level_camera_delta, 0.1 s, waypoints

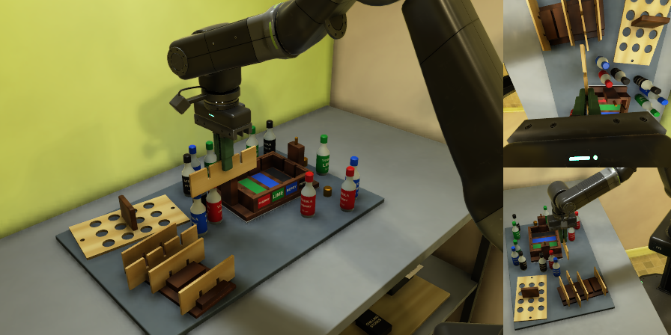R -60 439 819, 0 100 0, -70 0 72, 4. Base. Camera 621, -1 48 88, 100 2 0

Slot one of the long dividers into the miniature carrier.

R526487570500501500496 B500500500
